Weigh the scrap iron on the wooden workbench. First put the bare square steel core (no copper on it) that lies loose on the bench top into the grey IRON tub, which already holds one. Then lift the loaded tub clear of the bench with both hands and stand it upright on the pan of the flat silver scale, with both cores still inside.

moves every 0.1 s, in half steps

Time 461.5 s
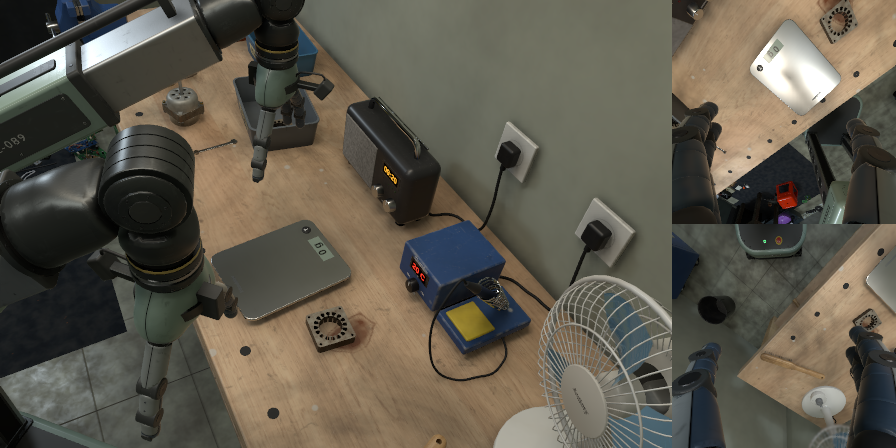C546 R470633325500600500531500595126t500425646i512574647m488574647e448582322 L485642428500600500469500405126t500575645i512426647m488426647e464591420

R498498499 L498498499t500499500i500501500m500501500
L499502511500498500500t500488500i500512500m500512500
L498508529500496500500i500512500m500512500
L496516551502492501500t500490500i500511500m500511500
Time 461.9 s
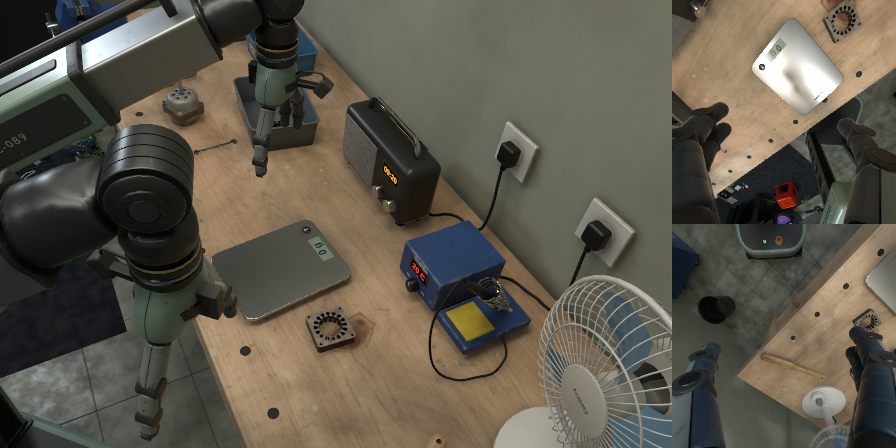C546 R470632325500600500531500595126t500425646i512574647m488574647e448582322 L485643430500600500470500405110t500564646i512437647m488437647e463591422

L495524573503486499500t500493500i500511500m500511500
L494532588504482500500t500494500i500511500m500511500
R501500498 L493536602505478498500t500494500i500511500m500511500
L492538608507474499500t500494500i500511500m500511500
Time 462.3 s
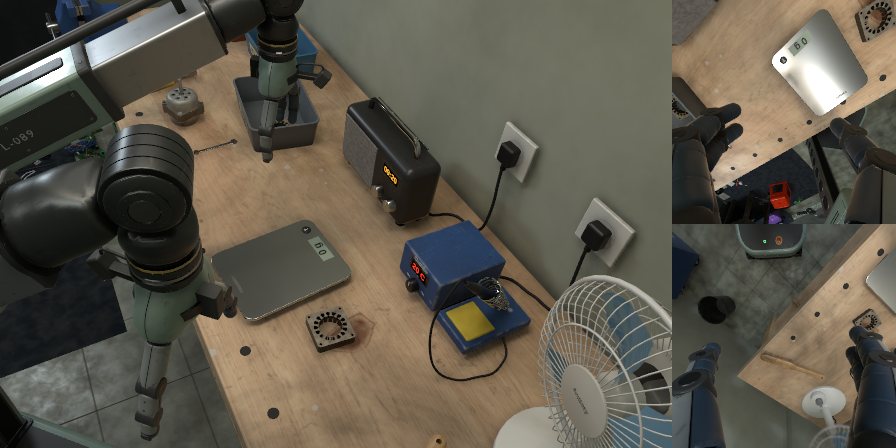C546 R470633325500600500531500595126t500425646i512574647m488574647e448582322 L485648445500600502480502402089t500556646i512450647m488450647e463595432

L493538611507470499500t500493500i500511500m500511500
L493538611507468499500t500492500i500511500m500511500
L493538611507468499500t500491500i500512500m500512500
L493538611507466499500t500491500i500512500m500512500
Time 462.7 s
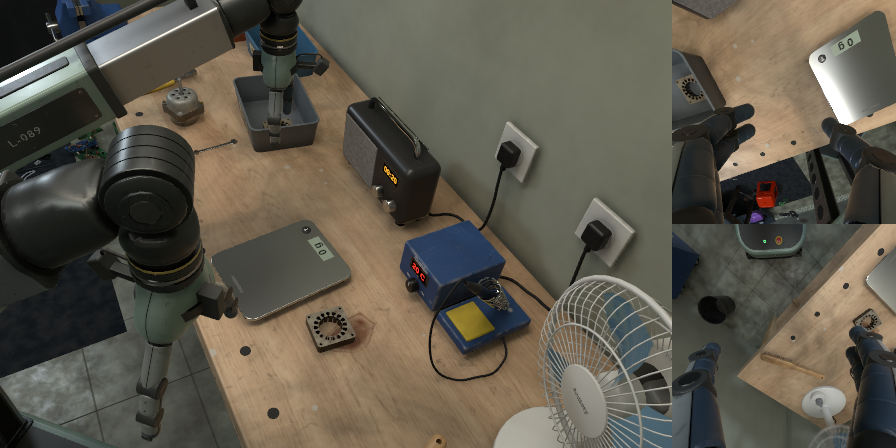C546 R470633325500600500531500595126t500425646i512574647m488574647e448582322 L484655463499600505497505400066t500547646i512464647m488464647e463600445

L493538611509466500500t500491500i500512500m500512500
L493540611509468500500t500491500i500506500m500506500
L492542608507470499500t500489499i500506499m500506499
L492546608507470499500t500488499
